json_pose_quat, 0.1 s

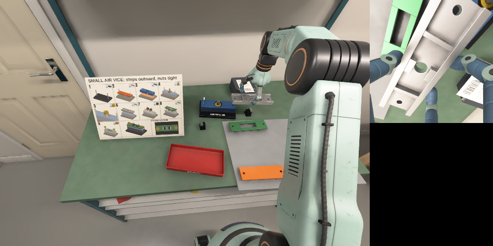R 605 -168 160, -1 0 -100, 100 -10 -1, 62, tips 0 -49 146, 30 17 146, -29 17 146. Base. Head -5 52. Camera 44 203 700, 61 -5 -79, -9 -100 0
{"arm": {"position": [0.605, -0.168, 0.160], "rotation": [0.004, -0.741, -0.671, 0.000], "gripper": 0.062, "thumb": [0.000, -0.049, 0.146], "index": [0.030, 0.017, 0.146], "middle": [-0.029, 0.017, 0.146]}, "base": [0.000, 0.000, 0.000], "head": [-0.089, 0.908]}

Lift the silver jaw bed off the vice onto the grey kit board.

{"arm": {"position": [0.579, -0.212, 0.149], "rotation": [0.004, -0.734, -0.679, 0.001], "gripper": 0.047, "thumb": [0.000, -0.032, 0.144], "index": [0.027, 0.007, 0.143], "middle": [-0.027, 0.006, 0.143]}}
